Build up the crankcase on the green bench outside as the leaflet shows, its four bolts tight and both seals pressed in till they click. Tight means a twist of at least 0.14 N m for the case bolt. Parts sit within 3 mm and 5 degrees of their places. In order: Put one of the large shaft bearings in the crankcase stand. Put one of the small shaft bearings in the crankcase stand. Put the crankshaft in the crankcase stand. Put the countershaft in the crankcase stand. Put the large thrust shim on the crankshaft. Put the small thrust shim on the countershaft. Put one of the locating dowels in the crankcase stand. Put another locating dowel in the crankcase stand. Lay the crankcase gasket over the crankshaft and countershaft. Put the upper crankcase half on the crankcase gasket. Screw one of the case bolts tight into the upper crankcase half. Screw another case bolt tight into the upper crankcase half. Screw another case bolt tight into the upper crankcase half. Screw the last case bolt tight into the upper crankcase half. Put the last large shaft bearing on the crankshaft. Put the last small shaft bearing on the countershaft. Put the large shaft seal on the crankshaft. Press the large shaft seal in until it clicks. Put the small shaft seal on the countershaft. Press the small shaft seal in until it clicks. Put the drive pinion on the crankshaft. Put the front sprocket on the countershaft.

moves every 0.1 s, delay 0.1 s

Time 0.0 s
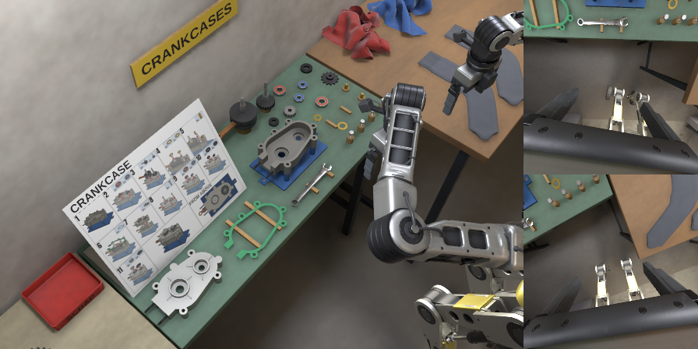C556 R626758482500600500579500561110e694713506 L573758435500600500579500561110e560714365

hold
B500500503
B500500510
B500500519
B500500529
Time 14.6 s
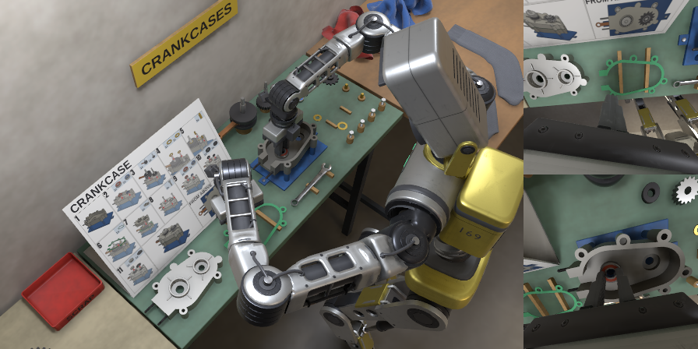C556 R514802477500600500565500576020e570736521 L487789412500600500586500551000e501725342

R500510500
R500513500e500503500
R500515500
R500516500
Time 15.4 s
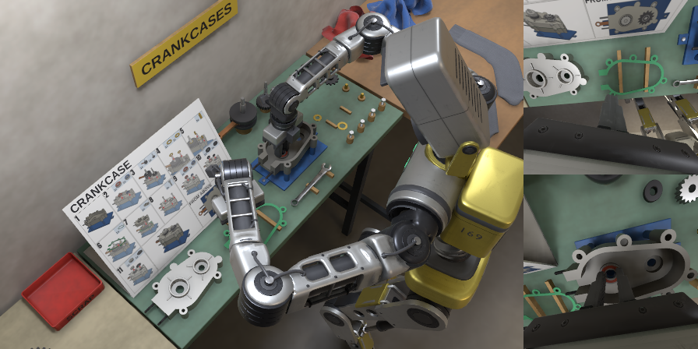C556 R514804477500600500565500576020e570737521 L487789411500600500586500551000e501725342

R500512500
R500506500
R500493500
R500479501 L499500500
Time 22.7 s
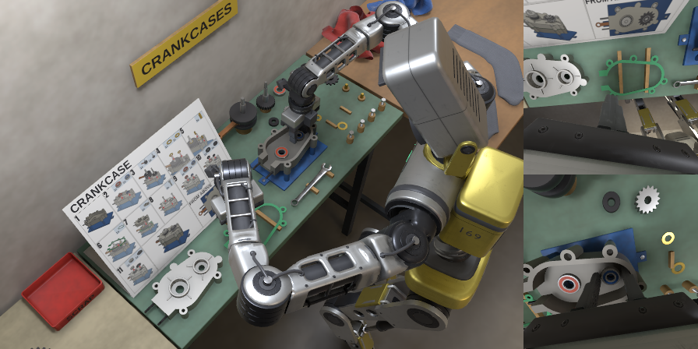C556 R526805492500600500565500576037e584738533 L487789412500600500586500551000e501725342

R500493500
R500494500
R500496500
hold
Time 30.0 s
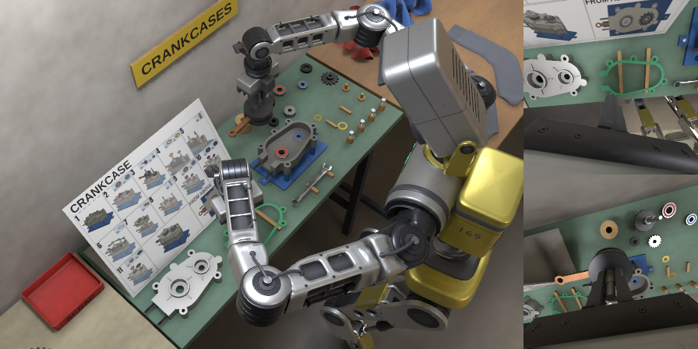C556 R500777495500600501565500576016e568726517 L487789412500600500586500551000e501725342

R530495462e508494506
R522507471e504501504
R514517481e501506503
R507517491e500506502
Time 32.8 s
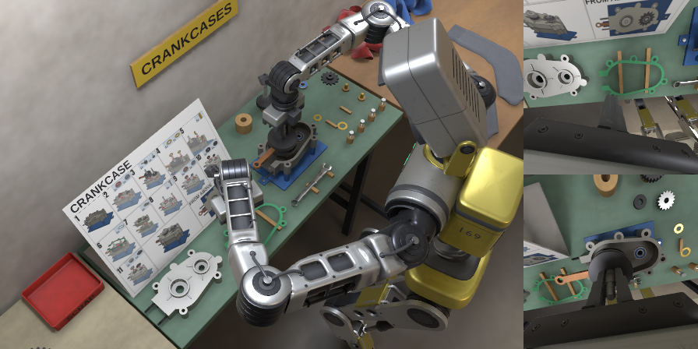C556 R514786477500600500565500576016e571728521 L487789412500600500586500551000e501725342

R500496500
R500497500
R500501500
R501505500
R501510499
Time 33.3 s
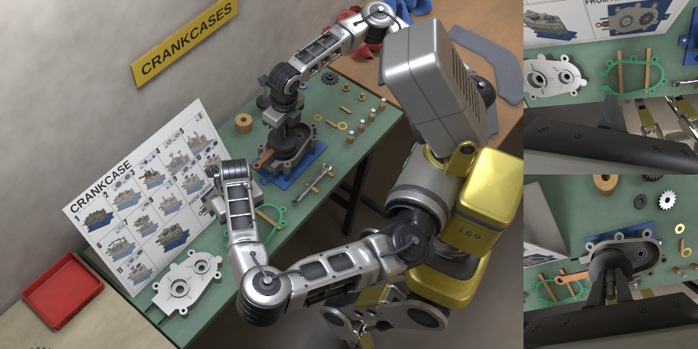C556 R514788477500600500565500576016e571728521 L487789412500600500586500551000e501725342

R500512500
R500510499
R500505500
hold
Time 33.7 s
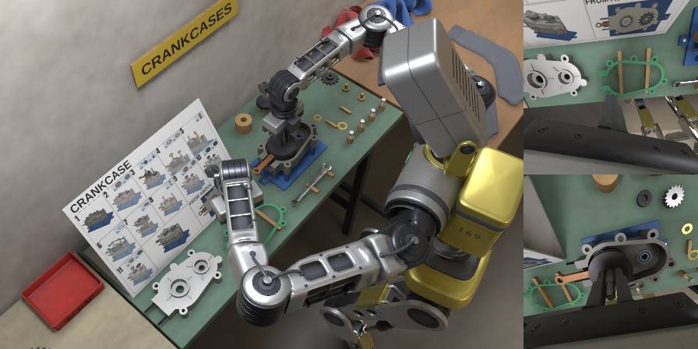C556 R514794477500600500565500576016e571732521 L487789412500600500586500551000e501725342

R501497500
hold
hold
R501500499500500500510
R501500499500500500508
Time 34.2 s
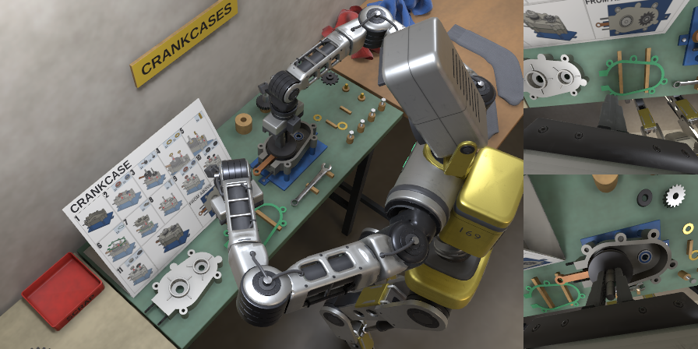C556 R514794477500600500565500576017e571732521 L487789412500600500586500551000e501725342

R501501500
hold
hold
hold
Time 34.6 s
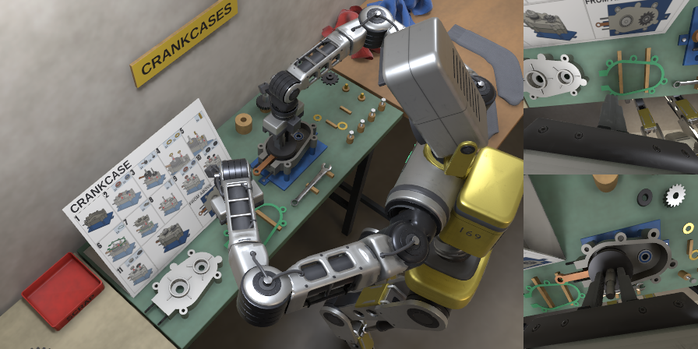C556 R514794477500600500565500576024e571732521 L487789412500600500586500551000e501725342

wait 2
R500495500
R500488500
R500478500
R500469501e503482499
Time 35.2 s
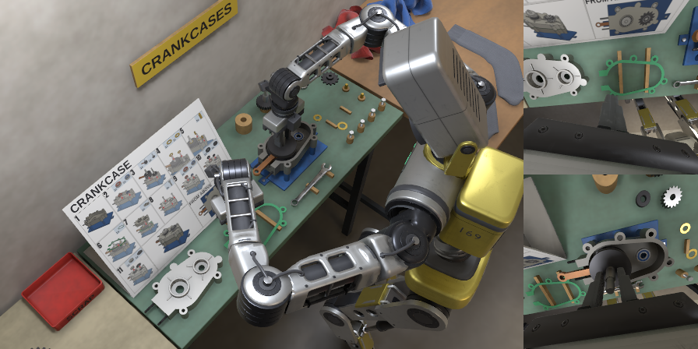C556 R514790477500600500565500576024e571731521 L487789412500600500586500551000e501725342

R499465504
R498468509
R495481522
R493495535
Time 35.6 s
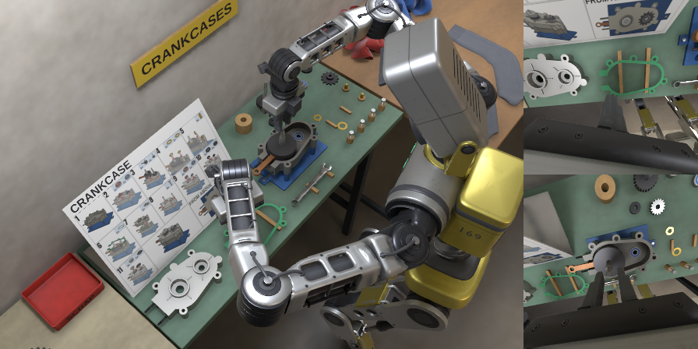C556 R514777480500600500565500576024e572724521 L487789411500600500586500551000e501725342

R492505544
R491509547
R490510549
R490509549e505505505
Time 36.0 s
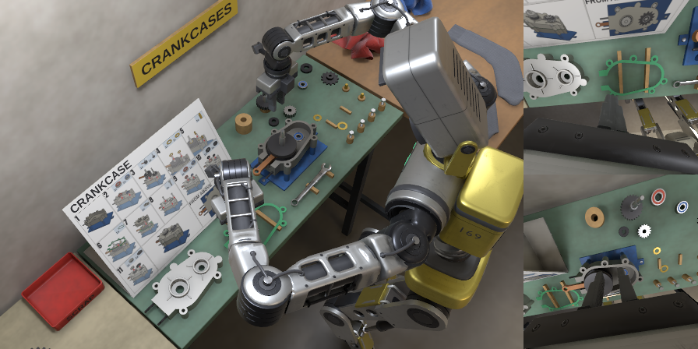C556 R510779499500600500565500576024e576726525 L487789412500600500586500551000e501725342

R490509548e501504502
R490509547
R491509542
R493507535
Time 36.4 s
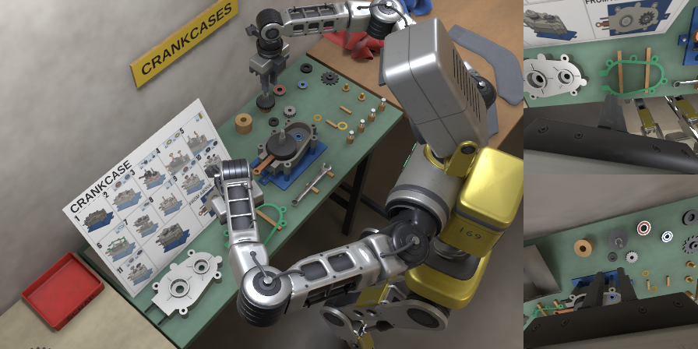C556 R505783520500600499565500576024e577729527 L487789412500600500586500551000e501725342

R495504524
R497502514
R498501506
hold
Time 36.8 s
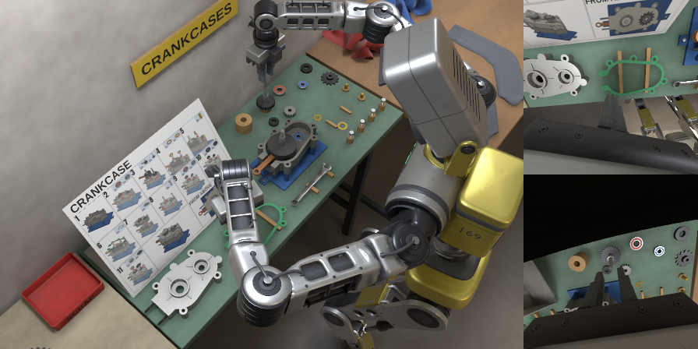C556 R503785530500600500565500576024e575732525 L487789412500600500586500551000e501725342

R500500500
hold
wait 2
R500505500
R500511499
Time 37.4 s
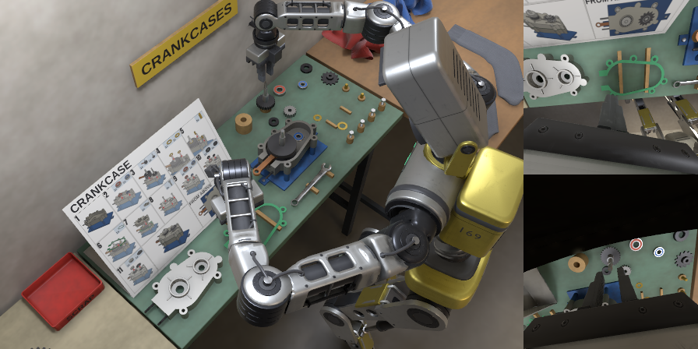C556 R503785530500600500565500576024e575732525 L487789412500600500586500551000e501725342

R500520499
R500526500
R500528500
R500526500e499509500
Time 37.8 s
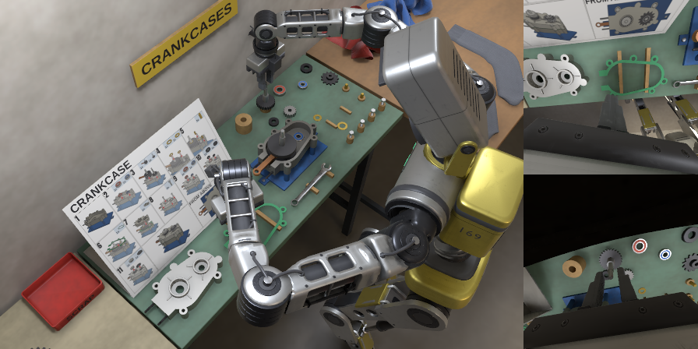C556 R503794530500600500565500576024e575736526 L487789412500600500586500551000e501725342

R500519500
R500511500
R500506500
hold
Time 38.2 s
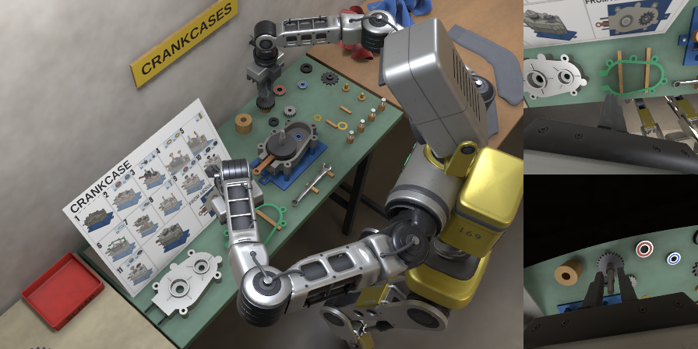C556 R503801529500600500565500576024e575739526 L487789412500600500586500551000e501725342

hold
R500499500500500500482
hold
hold
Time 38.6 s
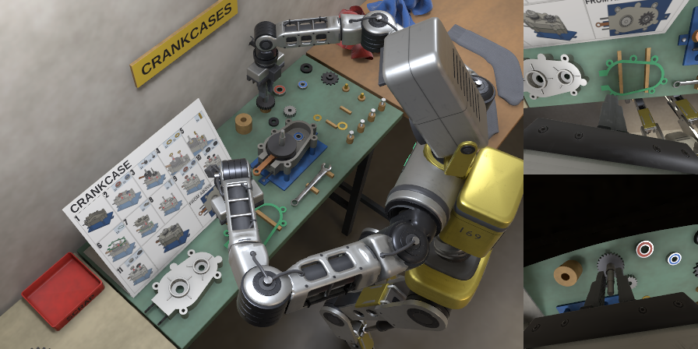C556 R503802529500600500565500576011e575739526 L487789412500600500586500551000e501725342

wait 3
R500495500
R500488500
R501476499
R503466495
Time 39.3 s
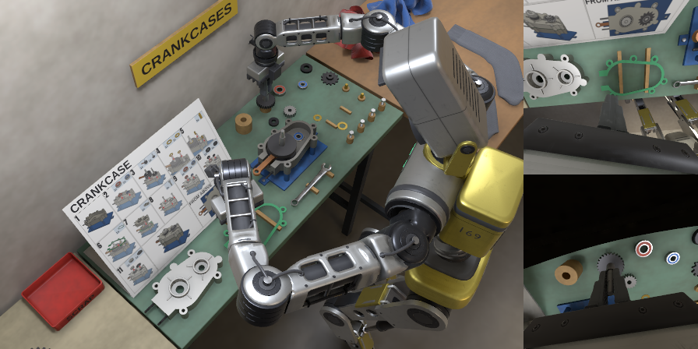C556 R503800530500600500565500576011e575738526 L487789412500600500586500551000e501725342

R509466484
R516471471
R522476463e518483510
R524478460
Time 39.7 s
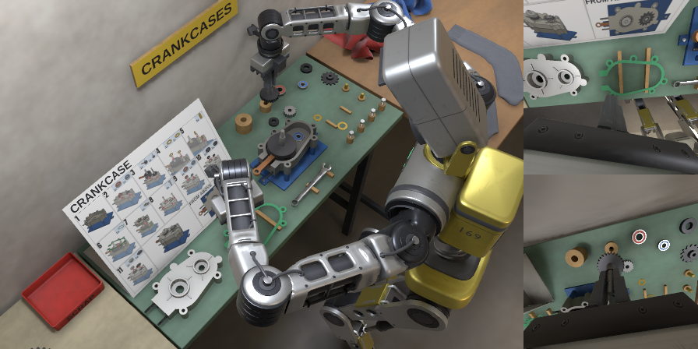C556 R507787523500600500565500576011e579732529 L487789412500600500586500551000e501725342

R525482458
R525485457
R525491458
R524498460e504494501
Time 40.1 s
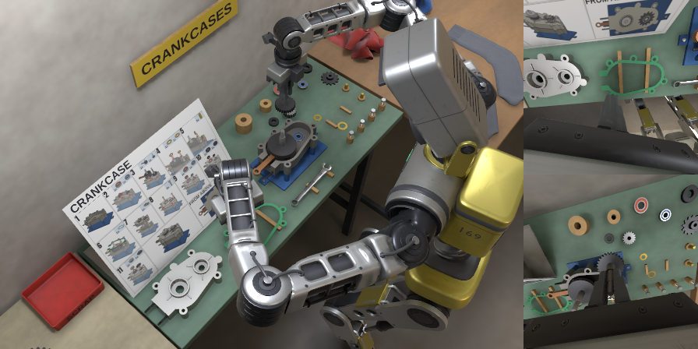C556 R518779505500600500565500576011e585727532 L487789412500600500586500551000e501725342

R518511469e502499501
R511521481
R505521491
R501514497
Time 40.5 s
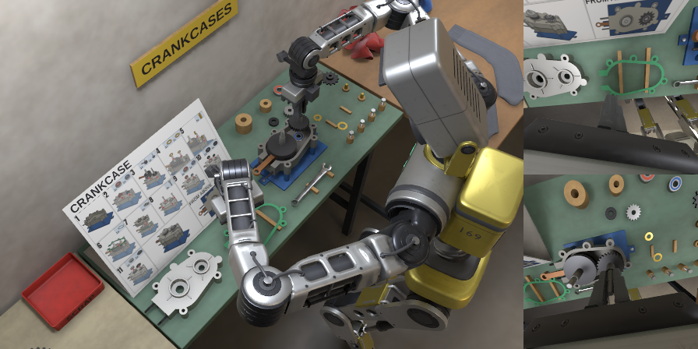C556 R526783492500600500565500576011e586727532 L487789411500600500586500551000e501725342

R500506500
hold
hold
hold
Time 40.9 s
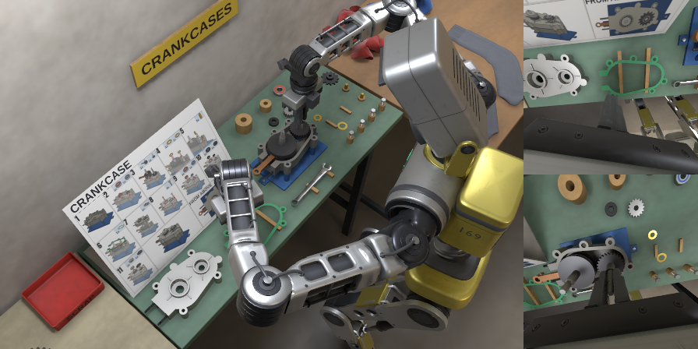C556 R526787491500600500565500576011e586729532 L487789412500600500586500551000e501725342

hold
R500501500
R500503500
R500505499
R500504499
hold
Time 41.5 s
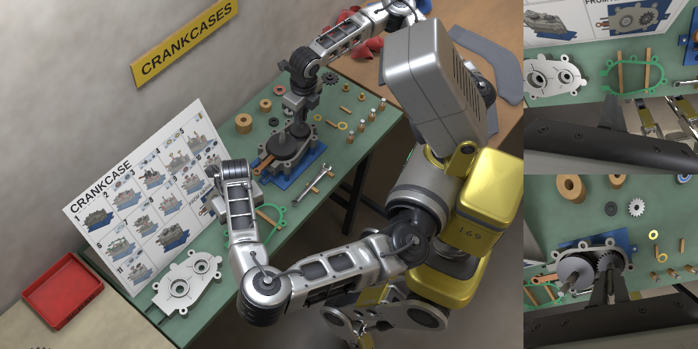C556 R526788491500600500565500576011e586730533 L487789412500600500586500551000e501725342

hold
hold
R500504500
R500509500
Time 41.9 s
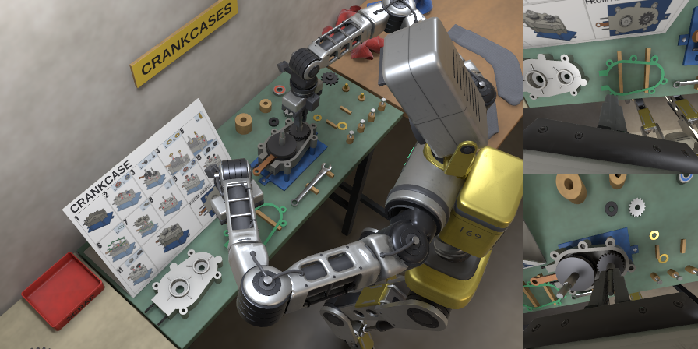C556 R526789491500600500565500576011e585730533 L487789412500600500586500551000e501725342

R500510500
R501508500
hold
hold
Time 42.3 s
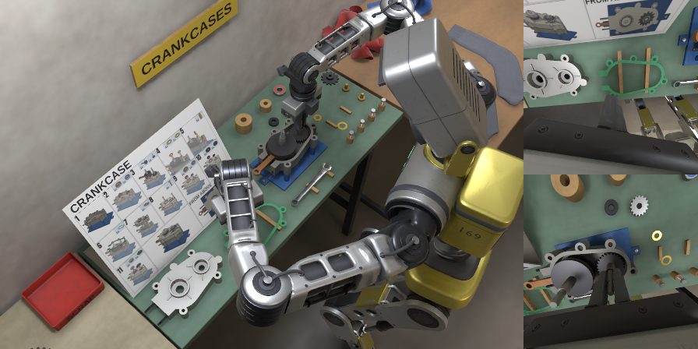C556 R526793491500600500565500576011e585732533 L487789412500600500586500551000e501725342

hold
R500501499500500500510
R500501499500500500508
R500500500
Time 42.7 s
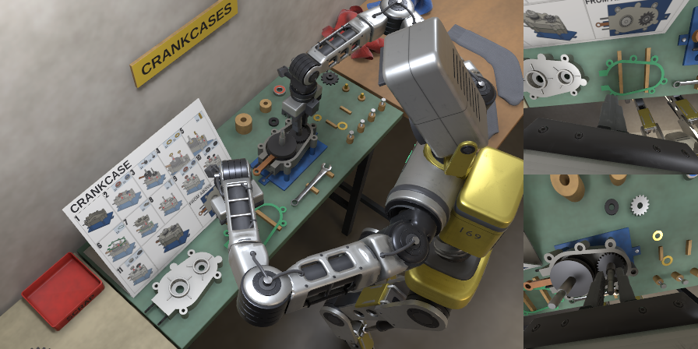C556 R526794491499600500565500576021e585732533 L487789412500600500586500551000e501725342

hold
hold
hold
R500495500
R500488500
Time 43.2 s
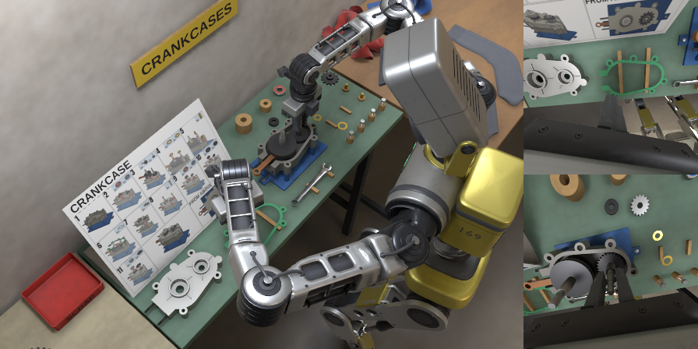C556 R526793491500600500565500576019e585732533 L487789412500600500586500551000e501725342

R500478500
R501470501
R505468503500498500500e506483500
R512473507500496499500
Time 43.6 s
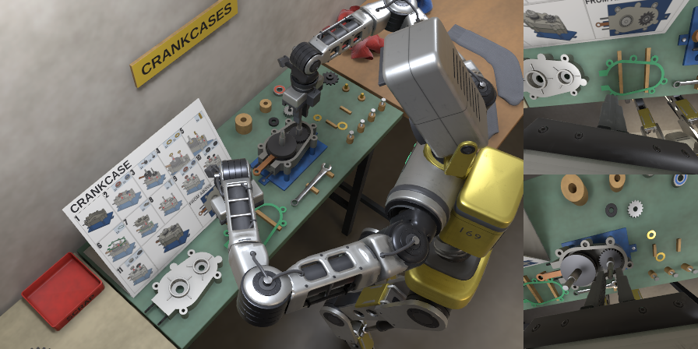C556 R527783491499600500565500576019e586728533 L487789412500600500586500551000e501725342

R523488513500494499500
R531505519500493500524
R534521520500492500500
R532531519500491500500
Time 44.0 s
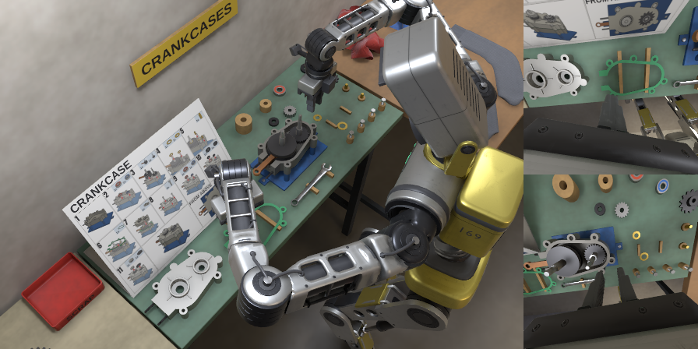C556 R537780498500600500558500582039e596726537 L487789412500600500586500551000e501725342

R529537518500491500500
R527539517500492499500
R526539516500492499500e529515506
R526538515500492500500e530513504
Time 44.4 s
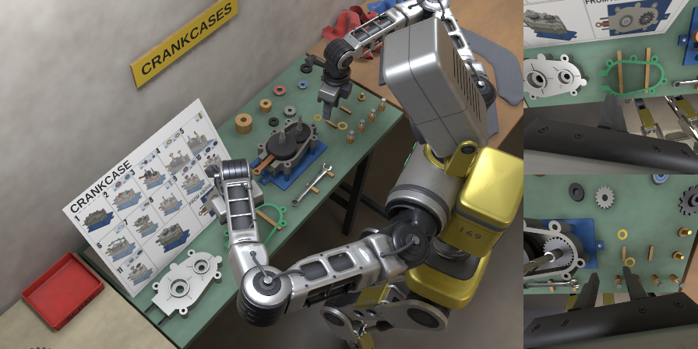C556 R550796506500600500546500589043e610735542 L487789412500600500586500551000e501725342

R523534513500492500500e527512503
R519529511500494500500e520510501
R513519508500496500500
R508512505500497500500
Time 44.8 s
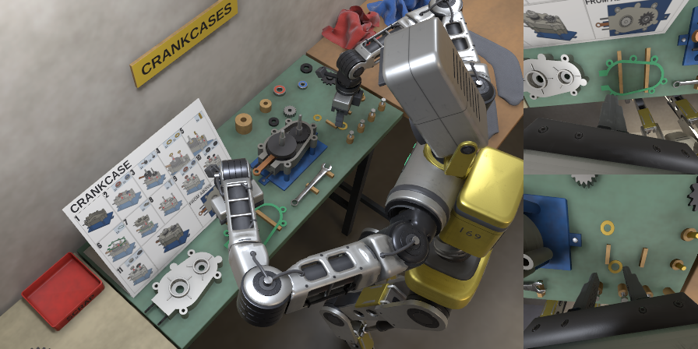C556 R559810511500600500537500593043e621740543 L487789412500600500586500551000e501725342

R503505503
hold
R500500500
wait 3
R500503500
R500507500
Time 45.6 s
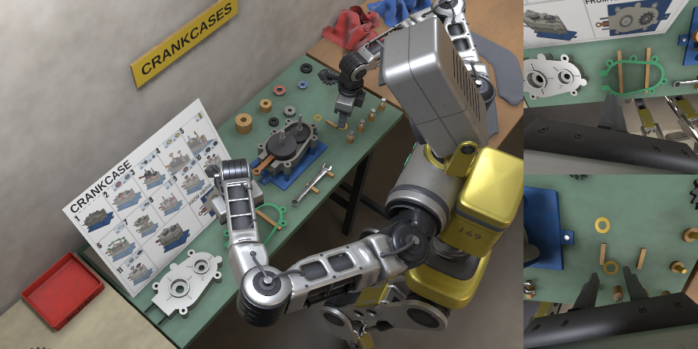C556 R561812512500600500535500594043e624741543 L487789412500600500586500551000e501725342

R500512500
R500515500
R500513500
R500508500
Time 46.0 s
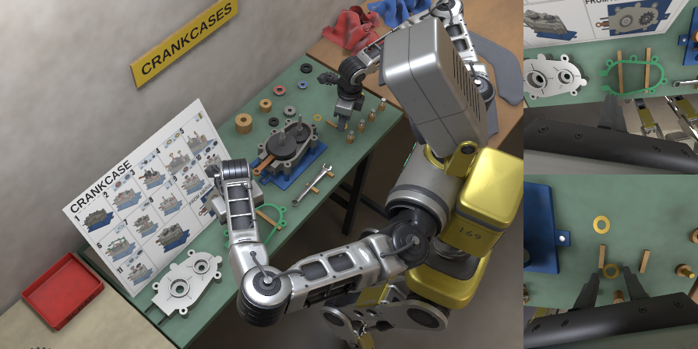C556 R561817512500600500535500594043e623743543 L487789412500600500586500551000e501725342

R500504500
hold
R500501500500500500484
hold
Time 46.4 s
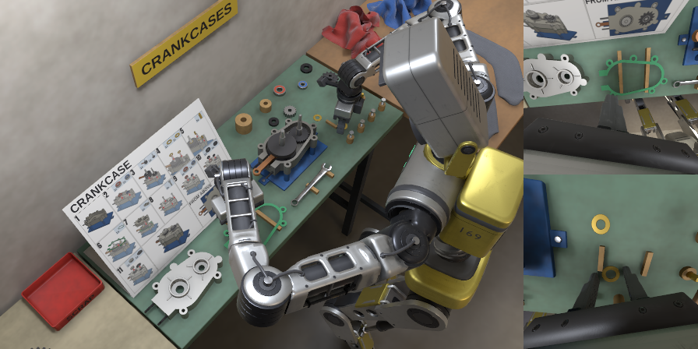C556 R561819512500600500535500594043e623743543 L487789411500600500586500551000e501725342

hold
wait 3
R500496500
R499490500
R496479498
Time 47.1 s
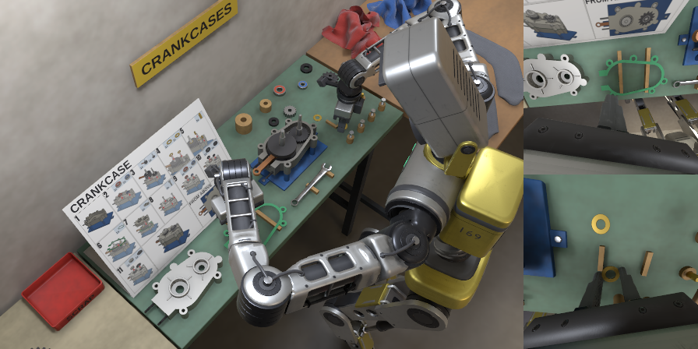C556 R561819512500600500535500594030e623743543 L487789412500600500586500551000e501725342

R492470494
R484466488
R477464482
R473463480e466482496
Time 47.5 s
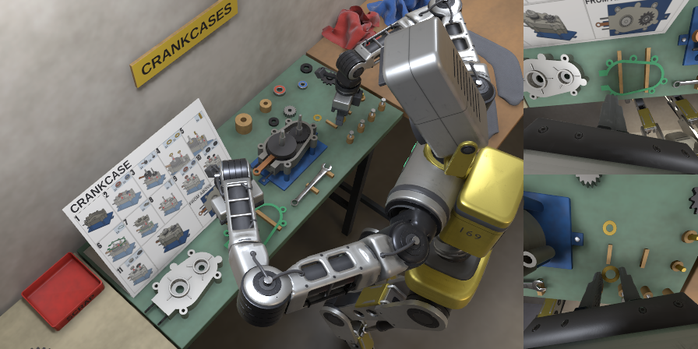C556 R557807509500600500535500594030e620740543 L487789412500600500586500551000e501725342

R472463479
R472464479
R471465479
R470467478
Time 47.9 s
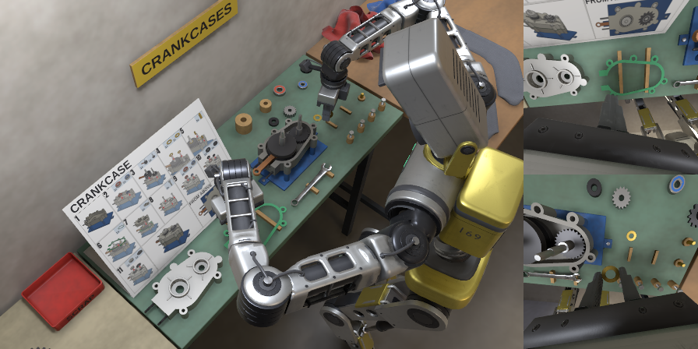C556 R545791500500600500535500594030e605732541 L487789412500600500586500551000e501725342

R468470477
R465475475e463482480
R463481473e461485476
R463486473
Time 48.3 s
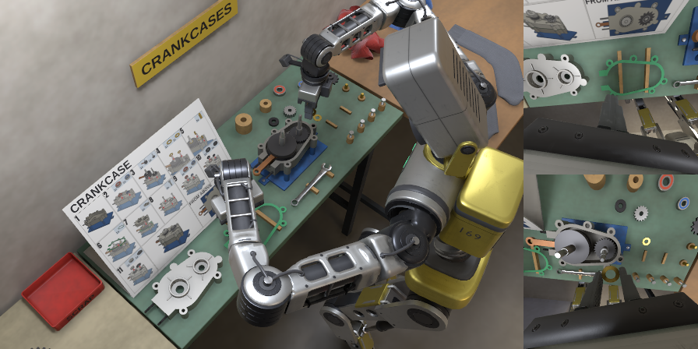C556 R531777490500600500535500594030e588725533 L487789412500600500586500551000e501725342

R465492474
R472503480
R481512487
R491515494
